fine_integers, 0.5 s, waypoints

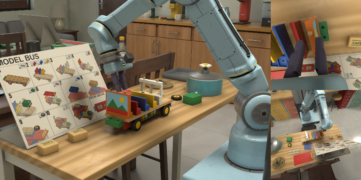R 466 151 163, -34 -1 -94, -3 100 0, 21. Camera -273 1010 485, 59 -76 -28, -79 -62 0
46622,15056,16302,359,-27981,112,2095

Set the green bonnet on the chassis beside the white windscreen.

46739,7485,18802,-5340,-28263,-269,6095
